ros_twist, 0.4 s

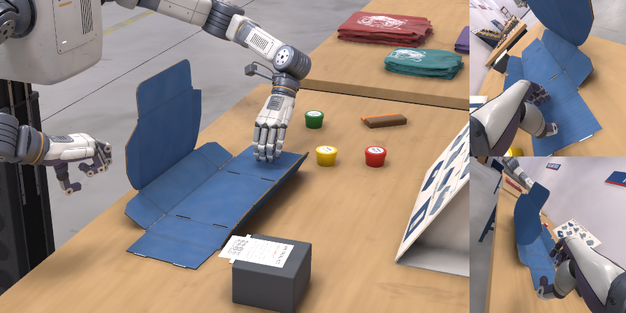R 377 -343 938, 21 35 -91, 49 77 41, 28, tips 16 17 109, 16 75 108, 6 43 74, -10 40 66, -21 39 60. L 537 152 825, 0 -2 -100, 5 100 -2, 50, tips 15 -15 124, 21 -79 125, 4 -80 125, -12 -80 122, -28 -82 109. Base. Camera 1137 -1439 1571, -36 84 -41, 92 39 0

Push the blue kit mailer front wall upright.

right_twist: {linear: {x: 0.162, y: 0.103, z: 0.017}, angular: {x: -0.22, y: 0.16, z: -0.29}}
right_gripper: {position: 0.024}
right_thumb: {thumb_x: 0.001, thumb_y: -0.007, thumb_z: -0.014}
right_index: {index_x: -0.002, index_y: 0.009, index_z: 0.005}
right_middle: {middle_x: 0.000, middle_y: 0.000, middle_z: 0.002}
right_ring: {ring_x: -0.002, ring_y: 0.000, ring_z: 0.000}
right_little: {little_x: 0.002, little_y: 0.000, little_z: 0.000}
left_twist: {linear: {x: -0.008, y: -0.020, z: 0.058}, angular: {x: -0.02, y: -0.01, z: -0.02}}
left_gripper: {position: 0.034}
left_thumb: {thumb_x: 0.000, thumb_y: -0.008, thumb_z: 0.000}
left_index: {index_x: 0.000, index_y: 0.012, index_z: 0.000}
left_middle: {middle_x: 0.000, middle_y: 0.009, middle_z: 0.000}
left_ring: {ring_x: 0.000, ring_y: 0.012, ring_z: 0.000}
left_little: {little_x: 0.000, little_y: 0.008, little_z: 0.000}
cmd_vel: {linear: {x: 0.000, y: 0.000}, angular: {z: 0.000}}
